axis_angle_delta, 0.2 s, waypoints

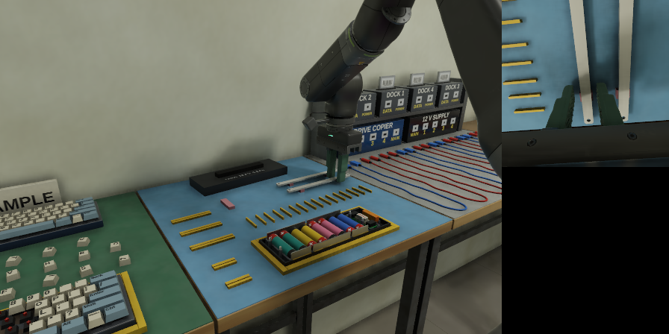R 616 -175 20, 0 0 -100, 100 -1 0, 26. Base. Camera 17 410 337, 82 -46 -34, -50 -87 -2

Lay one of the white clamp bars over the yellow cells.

position: 0.0 0.0 0.0; rotation: -0.30 -0.92 0.24 0.1; gripper: 0.7
base: 0.0 0.0 0.0
